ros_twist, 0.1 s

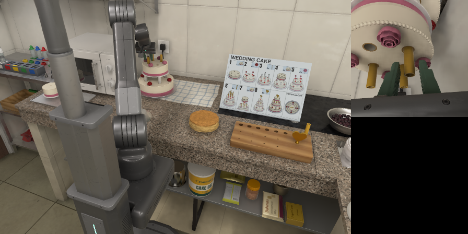R 737 256 215, 55 15 -82, -26 97 0, 28. Base. Camera -577 -417 743, 78 30 -54, 35 -94 -1

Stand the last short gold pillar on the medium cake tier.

twist: {linear: {x: -0.019, y: -0.054, z: 0.135}, angular: {x: 0.00, y: 0.00, z: 0.00}}
gripper: {position: 0.028}
cmd_vel: {linear: {x: 0.000, y: 0.000}, angular: {z: 0.00}}
